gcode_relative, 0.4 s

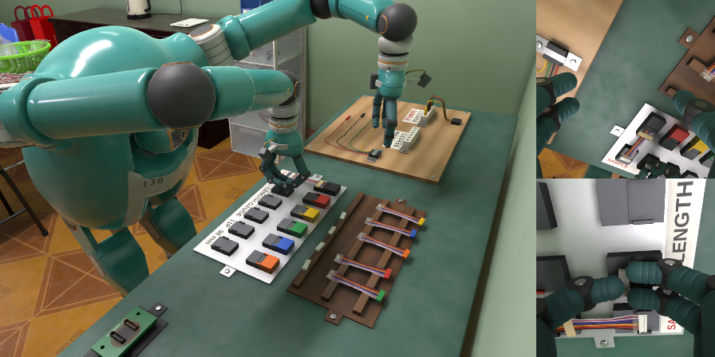R 363 153 21, 2 -1 -100, -100 -6 -2, 1, tips 0 -10 129, 12 8 130, -12 8 130. L 519 328 128, 0 -1 -100, 53 -85 1, 79, tips 0 49 145, 12 -48 146, -12 -48 146. Base. Camera 804 -480 532, -52 67 -54, 81 59 -4

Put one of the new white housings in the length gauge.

T1 G91 G1 X-19.3 Y-4.0 Z-3.8 A0.2 B-0.4 C0.9 S0.0
T2 G91 G1 X0.0 Y0.0 Z0.0 A0.0 B0.0 C0.0 S79.4
